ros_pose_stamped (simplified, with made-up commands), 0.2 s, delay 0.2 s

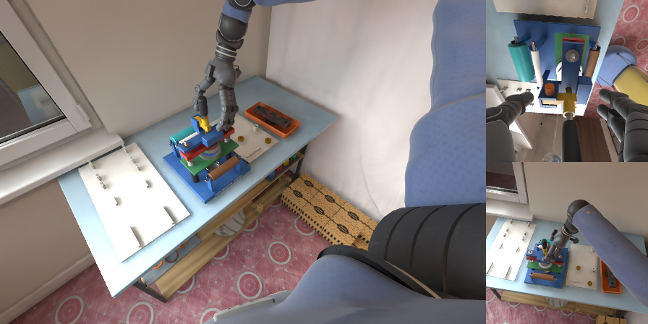R 694 -197 278, -13 41 -90, -95 -31 0, 115, tips 0 -71 177, 15 66 178, -15 67 178. Base. Camera 126 -41 716, 59 -28 -76, -44 -90 0
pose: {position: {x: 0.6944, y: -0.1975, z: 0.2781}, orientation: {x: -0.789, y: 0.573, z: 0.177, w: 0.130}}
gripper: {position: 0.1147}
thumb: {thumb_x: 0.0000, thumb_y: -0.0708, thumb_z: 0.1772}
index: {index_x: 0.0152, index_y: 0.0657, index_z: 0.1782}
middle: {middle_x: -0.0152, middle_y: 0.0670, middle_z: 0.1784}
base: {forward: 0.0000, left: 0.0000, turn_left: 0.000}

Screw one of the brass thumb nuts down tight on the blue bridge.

pose: {position: {x: 0.6962, y: -0.2590, z: 0.2886}, orientation: {x: -0.819, y: 0.548, z: 0.137, w: 0.101}}
gripper: {position: 0.0860}
thumb: {thumb_x: 0.0000, thumb_y: -0.0589, thumb_z: 0.1771}
index: {index_x: 0.0152, index_y: 0.0462, index_z: 0.1781}
middle: {middle_x: -0.0152, middle_y: 0.0492, middle_z: 0.1784}
base: {forward: 0.0001, left: 0.0000, turn_left: 0.000}
